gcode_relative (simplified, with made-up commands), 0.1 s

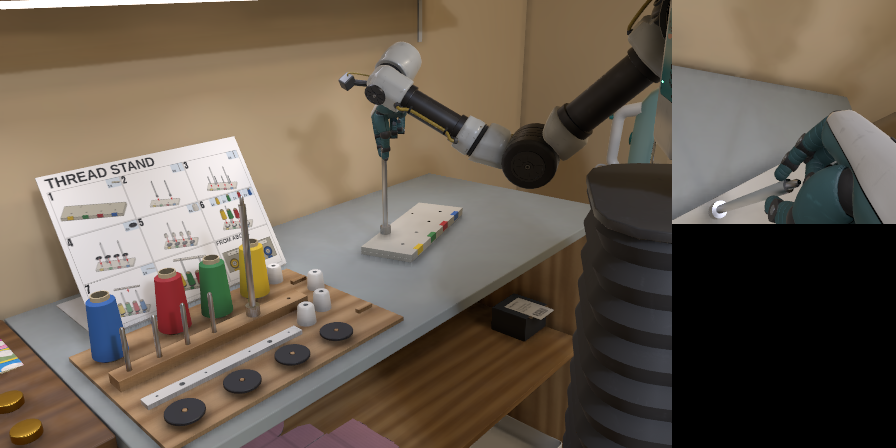R 543 -417 213, 0 0 -100, 42 -91 0, 7, tips 14 31 124, 16 61 125, 6 45 64, -10 42 57, -22 41 52. Base. Camera 232 861 523, 30 -89 -34, -95 -30 -5

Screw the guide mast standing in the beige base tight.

G91 G1 X-0.1 Y-0.6 Z-0.2 A0.0 B-0.1 C11.3 S10.0
M100 (middle) 0.0 -0.2 1.9
M100 (ring) 0.1 0.1 1.2
